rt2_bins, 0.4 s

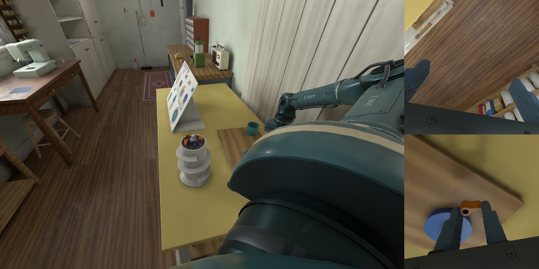R 189 -660 863, -1 19 -98, -100 -8 0, 27. L 408 81 1344, 0 0 -100, 0 100 0, 110. Base. Head -50 38. Camera 85 -66 1344, 51 -60 -62, -76 -64 0

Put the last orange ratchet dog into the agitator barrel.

0 131 133 132 128 128 128 203 128 128 128 128 128 128 0 128 128 128 128 128
